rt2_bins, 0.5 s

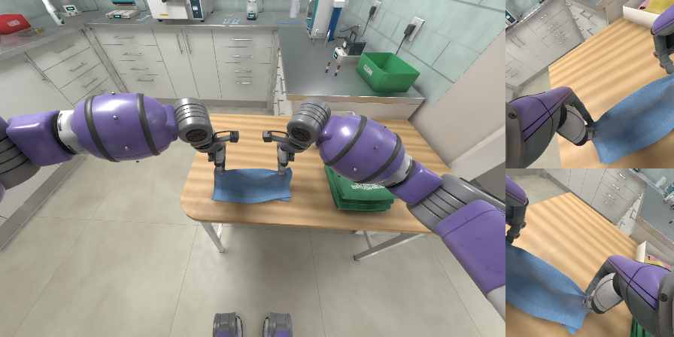R 489 -91 886, -29 4 -96, 96 0 -29, 0, tips 15 38 124, 16 56 124, 7 45 63, -10 43 55. L 489 99 885, -30 -3 -95, -95 1 30, 0, tips 15 -38 123, 17 -57 124, 7 -45 63, -10 -43 55. Base. Head 0 52. Camera 160 0 1311, 62 0 -78, 0 -100 0

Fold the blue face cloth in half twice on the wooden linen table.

0 149 128 110 128 155 128 255 128 128 128 128 128 128 128 128 128 128 128 128 149 128 110 128 153 130 255 128 128 128 128 129 128 128 128 128 128 128 128 128 128 128 128 128
